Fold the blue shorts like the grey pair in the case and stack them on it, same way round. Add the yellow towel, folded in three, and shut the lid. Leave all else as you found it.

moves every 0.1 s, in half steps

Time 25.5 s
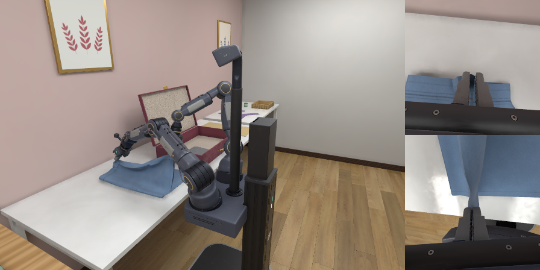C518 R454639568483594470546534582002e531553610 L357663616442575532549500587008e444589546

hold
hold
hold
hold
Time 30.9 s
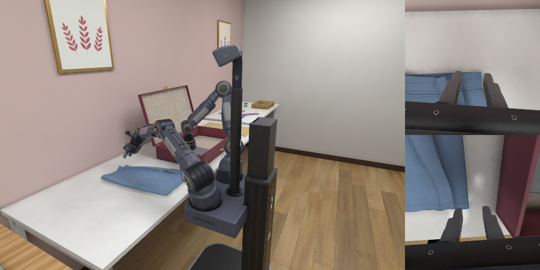C518 R478663609506599510537489592030e532552608 L370663629445578531557508582034e450593554

R490460501496486501500 L515460475487510496500
R491466503496486501500 L512464466487512496500
R490468501496484501500 L512468455486514494500
R489468503496482501500 L509468444485514493500
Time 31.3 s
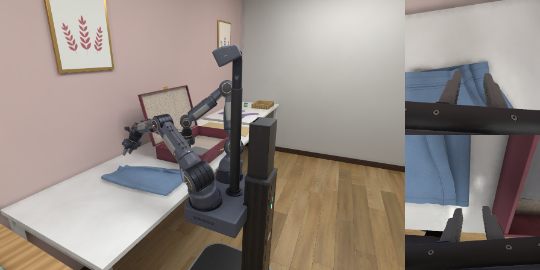C518 R475655610503600507526493596030e537551608 L373656621451583527564513575034e449585547

R487466501497480500500 L511468434483516491500
R487468501497478500500 L511468425482518493500
R487470501496476501500 L508468417480520491500
R489472503496478501500 L508470414482520490500
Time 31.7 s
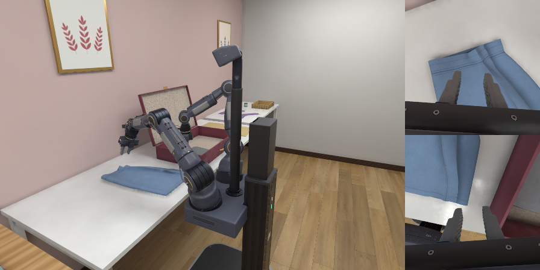C518 R473650610502600505512495599030e539551609 L375650607458588523574518565034e447576536

R486472503496478501500 L508472411483522488500
R487474501496476501500 L508472414485522490500
R489476503497478500500 L505474417485520490500
R489476503499480501500 L505478422486518491500
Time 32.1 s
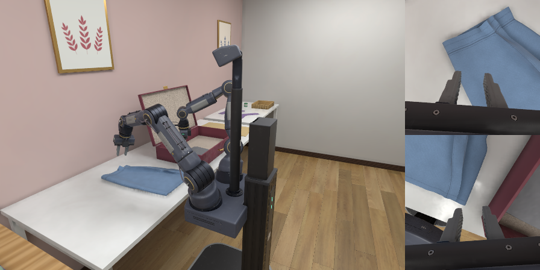C518 R470643611501600502493498600030e540551609 L376643587470594517585519549034e446569522

R490480501499482501500 L504480429489516491500
R492482500499484501500 L505480436489514491500
R494486500497488500500 L505484448490512493500
R496488501499490501500 L505488462493510496500
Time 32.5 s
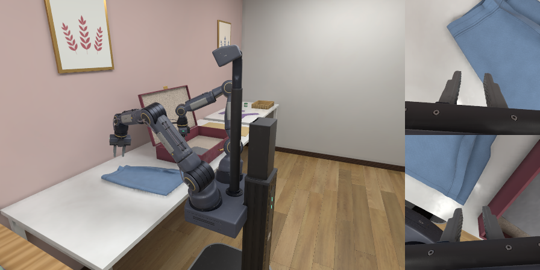C518 R468640611500600500482500598030e540551609 L377640575476596513591517538034e446566514

L503494477
R500496500
hold
hold
hold
